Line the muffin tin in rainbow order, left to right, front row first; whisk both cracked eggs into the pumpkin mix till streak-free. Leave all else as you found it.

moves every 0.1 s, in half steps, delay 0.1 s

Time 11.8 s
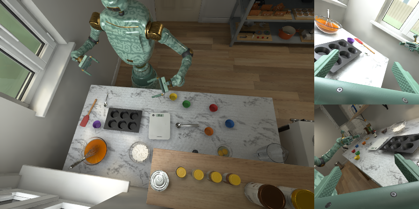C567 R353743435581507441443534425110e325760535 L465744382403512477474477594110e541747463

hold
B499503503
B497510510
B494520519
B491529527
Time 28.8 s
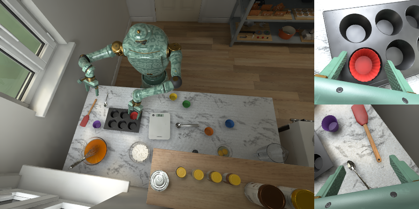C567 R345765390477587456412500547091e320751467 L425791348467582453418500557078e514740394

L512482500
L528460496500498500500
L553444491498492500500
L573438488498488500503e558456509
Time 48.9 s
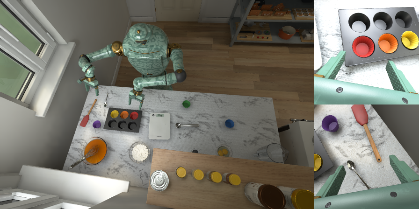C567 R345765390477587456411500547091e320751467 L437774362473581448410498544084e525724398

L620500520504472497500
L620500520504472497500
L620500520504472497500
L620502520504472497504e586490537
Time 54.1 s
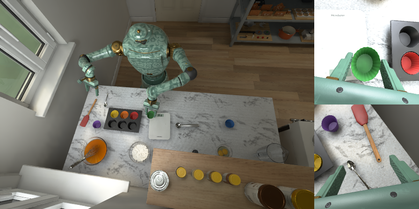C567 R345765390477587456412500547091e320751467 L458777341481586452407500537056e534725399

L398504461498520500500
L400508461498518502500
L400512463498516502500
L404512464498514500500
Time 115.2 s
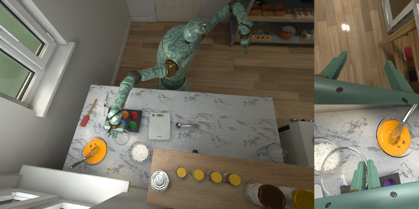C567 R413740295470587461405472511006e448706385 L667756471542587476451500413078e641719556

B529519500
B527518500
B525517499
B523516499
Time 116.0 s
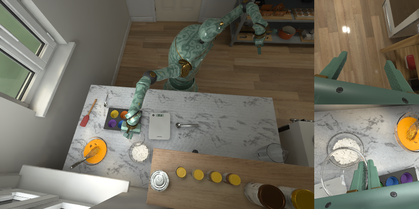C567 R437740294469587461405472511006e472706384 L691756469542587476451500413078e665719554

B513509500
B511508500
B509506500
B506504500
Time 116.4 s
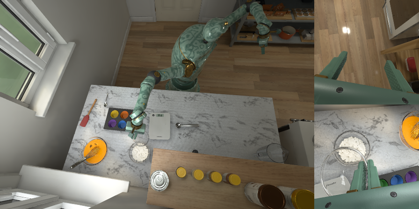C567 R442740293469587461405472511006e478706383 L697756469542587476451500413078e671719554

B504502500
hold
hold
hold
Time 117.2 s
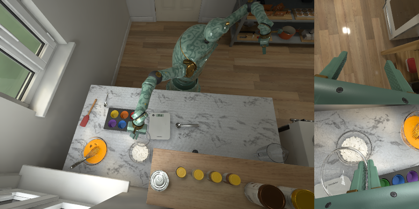C567 R443740293470587461405472511006e479706383 L698756468542587476451500413078e672719554

hold
hold
hold
hold
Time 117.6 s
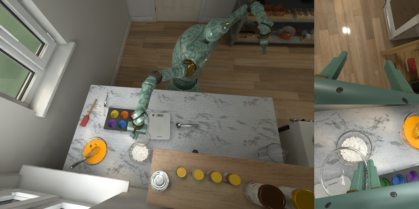C567 R443740293470587461405472511006e479706383 L698756468542587476451500413078e672719554

hold
hold
R530498496499496496500
R563498490499494492500
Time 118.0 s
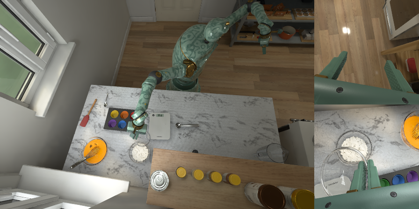C567 R445740293471587461404473511006e479706383 L698756468542587476451500413078e672719554

R595498485499490490500
R611498481496488488500
R616498481496486486500
R616500481496486486500
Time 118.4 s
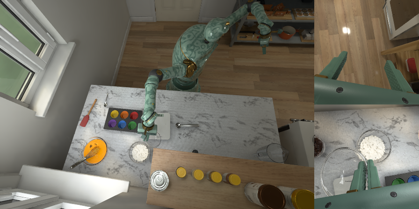C567 R467740289480588458402480504006e480703384 L698756468542587476451500413078e672719554

R619502482498486486500
R618506480498488486500e510506481
R618508480498488486500
R618512480496486486500
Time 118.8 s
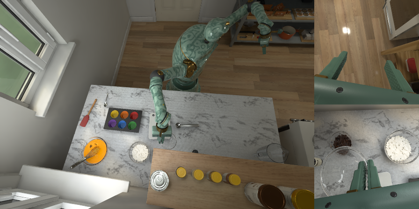C567 R491742285492589455401489495006e483703380 L698756468543587476451500413078e672719554

R617514483496486486500
R617518483496486486500
R616522481498488486500
R614522481498488486500
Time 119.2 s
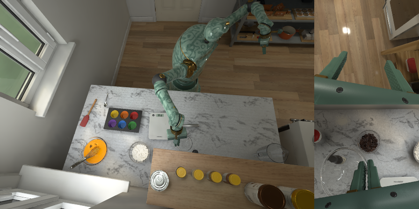C567 R516746281504588453401497486006e487705374 L698756468542587476451500413078e672719554

R614526481496488486500
R614528481496486486500
R612532481496486486500
R612534481496488486500
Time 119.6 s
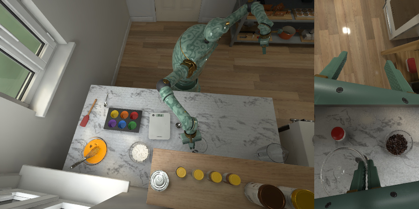C567 R539752277515587453403505478006e494709366 L698756468542587476451500413078e672719554

R613534483496488486500
R613534483496488486500
R611534481498488486500
R609536482498488486500
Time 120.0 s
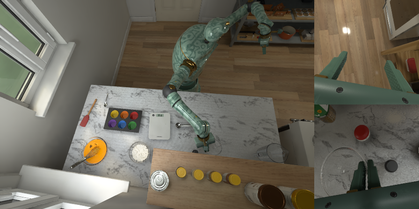C567 R563760274526584453406513470006e505712358 L698756468543587476451500413078e672719554

R603548482496488486500
R591564486496488488500
R569584489497492490500
R547594490497494492500
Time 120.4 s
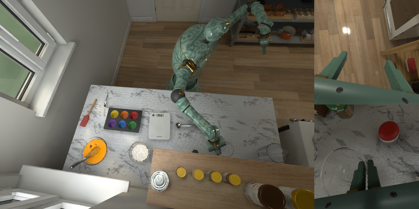C567 R581773271536581454409519463006e516717351 L698756468542587476451500413078e672719554

R527586494
R516570496e512536486
R506550499e507526491
R500536500500500498534
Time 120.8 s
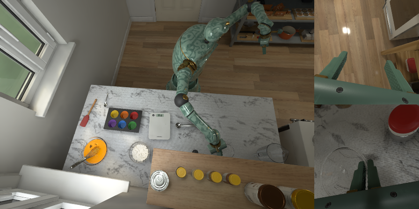C567 R586789270538580454410520461006e520724348 L698756468542587476451500413078e672719554

R500518500
hold
hold
hold
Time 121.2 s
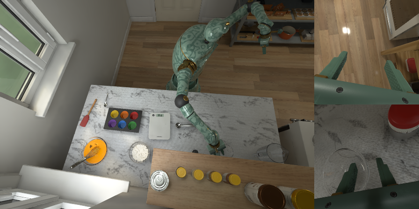C567 R586791270538580454410521461040e520725348 L698756468542587476451500413078e672719554

hold
hold
R498498502
hold
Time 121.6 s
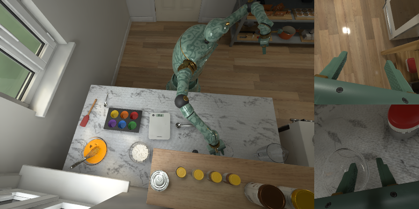C567 R586791270538580454410521461040e520725348 L698756468542587476451500413078e672719554

hold
hold
hold
hold
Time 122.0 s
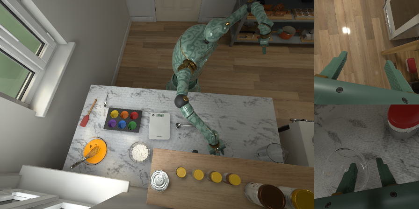C567 R586791270538580454410521461040e520725348 L698756468542587476451500413078e672719553

hold
hold
hold
hold
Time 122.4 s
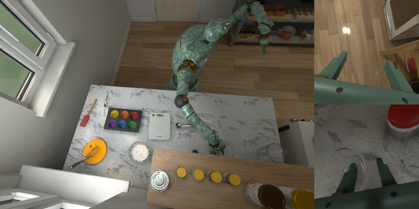C567 R586791270538580454410521461040e520725348 L698756468542587476451500413078e672719553

hold
hold
hold
hold
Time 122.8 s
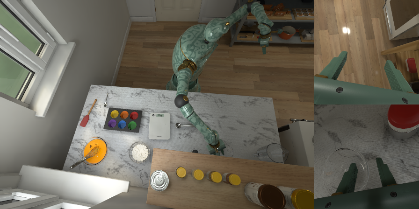C567 R586791270538580454410521461040e520725348 L698756468542587476451500413078e672719554

hold
R489474511
R481446523
R474416530
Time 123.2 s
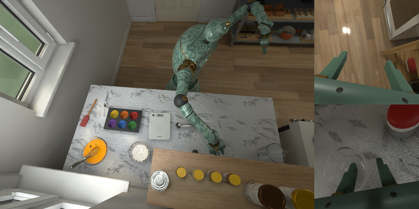C567 R584786272539580454410521461040e516722350 L698756468542587476451500413078e672719553

R474404534
R476404546
R478410559
R477416572e442476536
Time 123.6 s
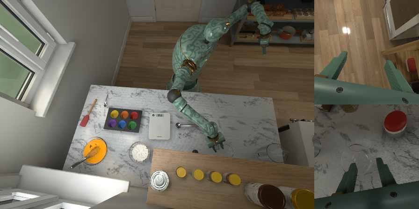C567 R579767281539580454410521461040e505715356 L698756468542587476451500413078e672719554

R476422576
R478440563
R484456547
R493476525
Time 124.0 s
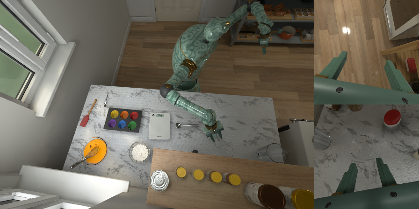C567 R575754294539580454410521461040e496712363 L698756468542587476451500413078e672719554

hold
hold
hold
hold
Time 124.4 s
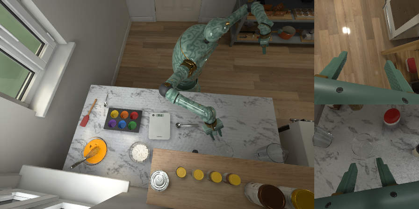C567 R575753295539580454410521461040e496711363 L698756468542587476451500413078e672719554

hold
hold
hold
hold
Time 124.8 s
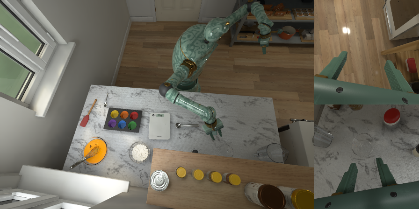C567 R575753295538580454410521461040e496711363 L698756468542587476451500413078e672719554

B497498500
B493495500
B489492501
B485489501
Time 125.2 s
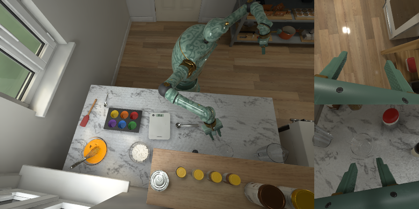C567 R572753295538580454410521461040e493711363 L695756468542587476451500413078e669719554

B481486501
B477483501
B473480501
B470477501
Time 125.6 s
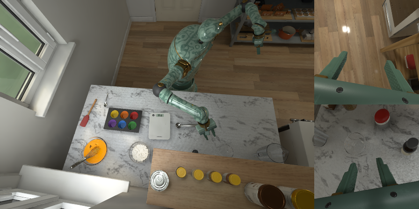C567 R561753295539580454410521461040e482711363 L684756469542587476452500412078e658719554

B467475501
B463473501
B460471501
B458469502
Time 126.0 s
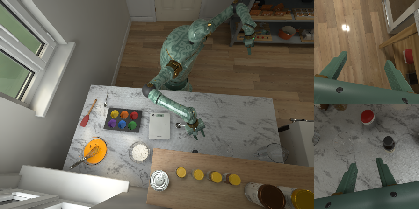C567 R543753295539580454410521461040e463711363 L665756470542587476452500412078e639719555

B457468502
B455467502
B453465502
B451464502
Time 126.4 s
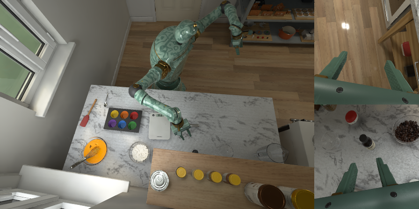C567 R521753296539580455411521460040e441711363 L642756471543587477452500412078e615719556

B450463502
B449463502
B450463502
B450463501
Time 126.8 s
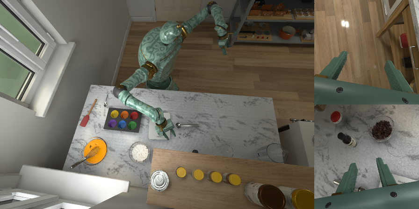C567 R496753296539580455411521460040e415711363 L616756472543587477453500412078e589719557

B451463502
B451464502
B453465502
B454466501
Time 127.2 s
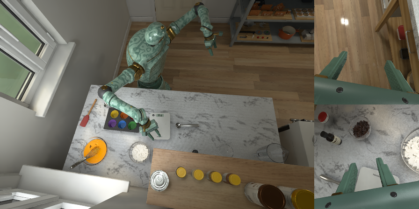C567 R472753296540580455411521459040e391711363 L591756472543587477453500412078e563719557

B456467502
B457469502
B460471502
B463473501
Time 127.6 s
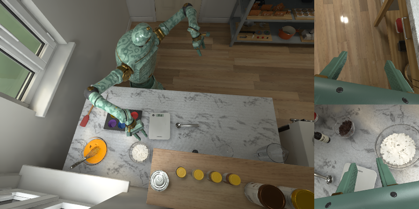C567 R450753296540580455411521459040e369711362 L568756473543587477454500411078e540719557

B467475501
B470478501
B473480501
B476483501
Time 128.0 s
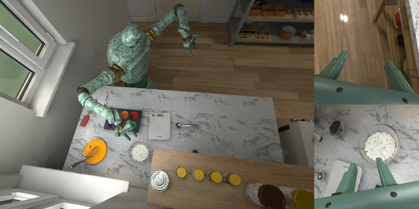C567 R435753296540580455412521458040e354711362 L552756473543587478454500411078e524719558

B480485501
B484488501
B489491500
B493495500
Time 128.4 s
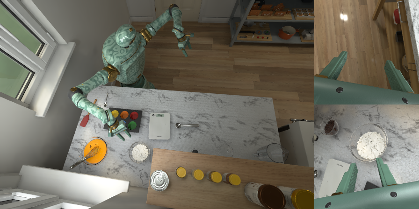C567 R427753296540580456412521458040e345711361 L544756473543587478454500411078e515719558

B497498500
hold
hold
hold
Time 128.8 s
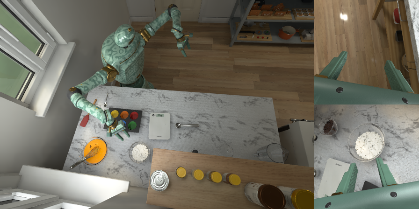C567 R426753296540580456412521458040e344711361 L543756473543587478454500411078e514719558

hold
hold
hold
hold
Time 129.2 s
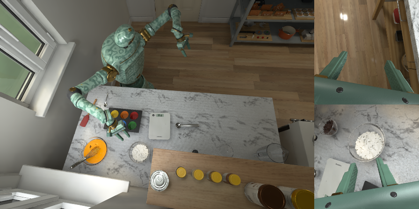C567 R426753296540580455412521458040e344711361 L543756473543587478454500411078e514719558

hold
hold
hold
hold
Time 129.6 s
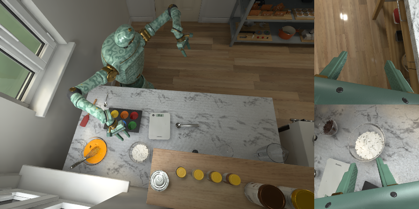C567 R426753296540580455412521458040e344711361 L543756473543587478454500411078e514719558

hold
hold
hold
hold
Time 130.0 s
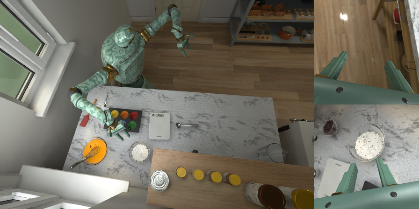C567 R426753296540580455412521458040e344711361 L543756473543587478454500411078e514719558

R473516492500506498500
R443532481500512498503
R417536471499522494500
R403526464501530492504
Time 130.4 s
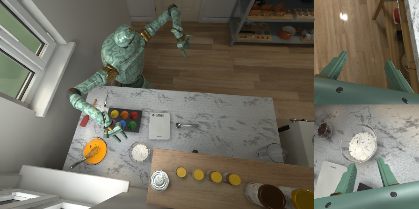C567 R416758292538579452409523466043e338716363 L543756473543587478454500411078e514719558

R396512463501536492500
R394502464499538492503
R394498464499540492500
R394498464501540492504
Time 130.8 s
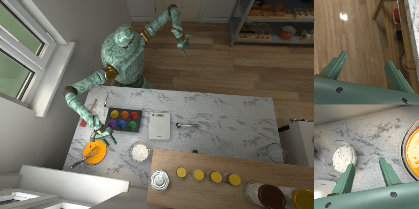C567 R395760284530577443405529490050e330716370 L543756473543587478454500411078e514719558

R397498465501540492500
R397498465501540492503
R395498466499540492500
R392500464499538492500
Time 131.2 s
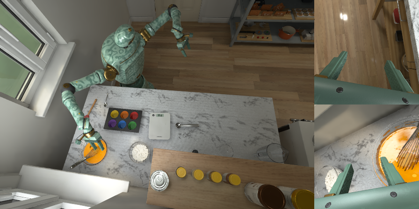C567 R374760277518576437408536517057e327715374 L543756473543587478454500411078e514719558

R390504464501536492500
R386506463501534492503
R386510463499528494500
R392512464499522496500
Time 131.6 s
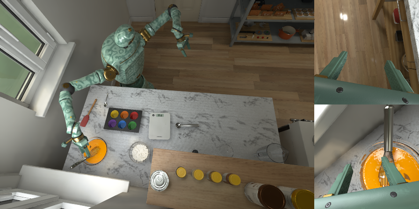C567 R350761269507575434417541538060e325717374 L543756473543587478454500411078e514719558

R411512471500516498500
R435510480500512498500
R464504491
R488500498
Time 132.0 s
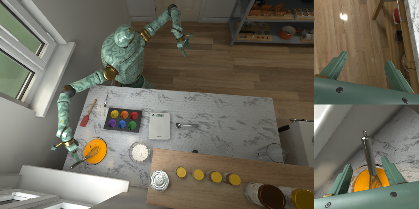C567 R336763264503575434421542545060e325720372 L543756473543587478454500411078e514719558

hold
hold
hold
hold
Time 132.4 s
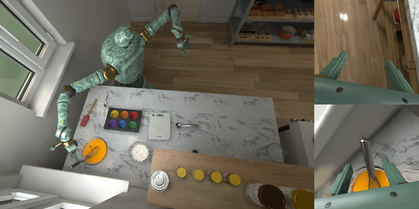C567 R336763264502575434421542545060e325720372 L543756473543587478454500411078e514719558

hold
R500500500
hold
hold
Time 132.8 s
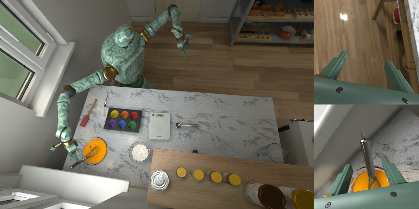C567 R336764264502575434421542545060e325720372 L543756473543587478454500411078e514719558

hold
hold
hold
hold
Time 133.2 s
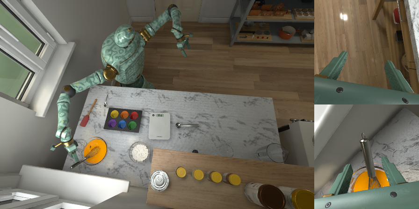C567 R336764264502575434421542545060e325720372 L543756473543587478454500411078e514719558

hold
hold
hold
hold
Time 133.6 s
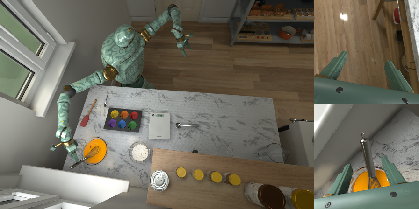C567 R336764264502575434421542545060e325720372 L543756473543587478454500411078e514719558

hold
hold
hold
hold
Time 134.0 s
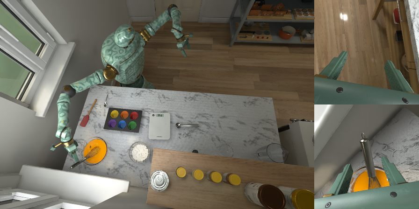C567 R336764264502575434421542545060e325720372 L543756473543587478454500411078e514719558

hold
hold
hold
hold
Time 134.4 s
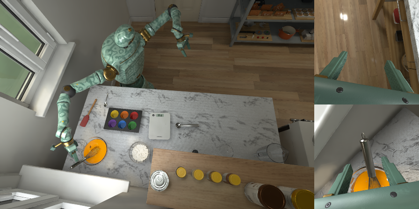C567 R336764264502575434421542545060e325720372 L543756473543587478454500411078e514719558

hold
hold
hold
hold
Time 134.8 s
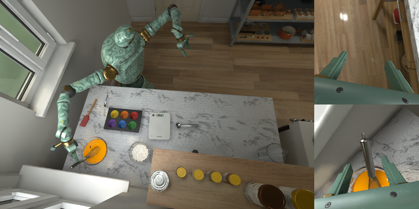C567 R336764264502575434421542545060e325720372 L543756473543587478454500411078e514719558

hold
hold
hold
hold
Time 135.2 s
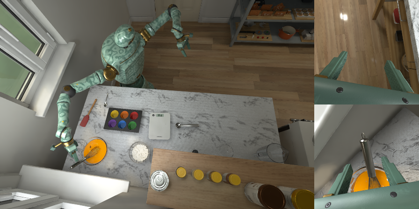C567 R336764264502575434421542545060e325720372 L543756473543587478454500411078e514719558

hold
hold
hold
hold
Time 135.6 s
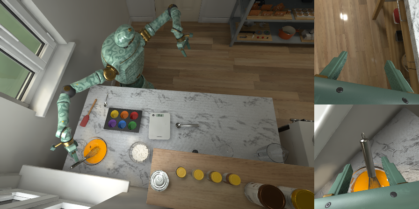C567 R336764264502575434421542545060e325720372 L543756473543587478454500411078e514719558

hold
hold
hold
hold
